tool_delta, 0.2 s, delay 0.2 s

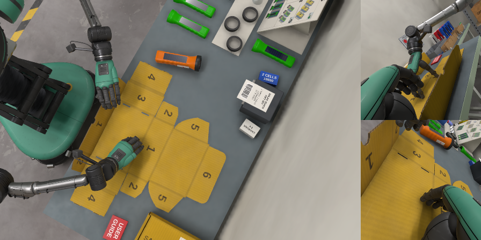R -200 1324 113, 2 100 1, 60 -2 80, 94, tips 15 -8 124, 21 101 125, 4 101 125, -12 102 122, -28 101 104. L -255 1257 296, 8 84 -54, -11 54 83, 60, tips 13 -11 124, 21 -85 125, 4 -85 125, -12 -86 122, -28 -88 109. Base. Camera 1339, 0 99 17, 100 0 0

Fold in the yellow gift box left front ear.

R501499516502502500497t501505502i500500500m499506501r500500500l500500500 L485544490518512516502t502502501i500501500m500500500r500500500l500499500 B500500500
